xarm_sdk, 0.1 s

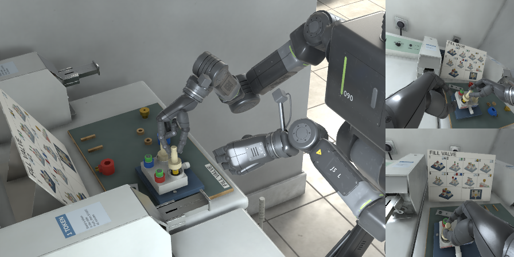R 492 -190 143, 20 47 -86, 91 -42 -1, 4, tips 15 33 124, 16 60 125, 7 45 63, -10 42 56, -22 41 51. L 430 -42 214, 7 -81 -58, -100 -8 0, 6, tips 15 -31 124, 15 -63 126, 6 -43 74, -10 -40 66, -21 -39 59. Base. Camera 1008 991 1141, -35 -73 -59, -89 46 -3
right.set_servo_cartesian([492.3, -189.6, 142.6, -179.1, -30.6, 64.4])
right.set_gripper_position(33)
right.move_thumb(14.9, 33.5, 124.3)
right.move_index(15.6, 59.5, 125.3)
right.move_middle(6.7, 44.9, 63.0)
right.move_ring(-9.9, 42.3, 56.0)
right.move_little(-21.6, 41.3, 51.0)
left.set_servo_cartesian([430.2, -42.1, 213.9, -179.7, -54.9, -85.7])
left.set_gripper_position(57)
left.move_thumb(15.1, -31.5, 124.1)
left.move_index(15.3, -62.6, 125.6)
left.move_middle(5.9, -43.3, 74.1)
left.move_ring(-10.0, -40.0, 65.9)
left.move_little(-21.4, -39.3, 59.2)
base.move(0.0, 0.0, 0.0)

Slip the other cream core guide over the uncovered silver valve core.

right.set_servo_cartesian([492.4, -189.7, 125.7, -179.0, -30.5, 64.4])
right.set_gripper_position(0)
right.move_thumb(16.2, 42.5, 121.9)
right.move_index(17.4, 51.6, 123.2)
right.move_middle(6.7, 44.3, 63.6)
right.move_ring(-10.0, 42.5, 55.7)
right.move_little(-20.9, 40.4, 51.8)
left.set_servo_cartesian([430.1, -42.2, 214.0, -179.7, -54.8, -85.7])
left.set_gripper_position(59)
left.move_thumb(15.6, -31.5, 124.0)
left.move_index(15.1, -62.4, 124.9)
left.move_middle(6.2, -43.4, 73.8)
left.move_ring(-10.0, -40.0, 65.8)
left.move_little(-21.1, -39.4, 59.3)
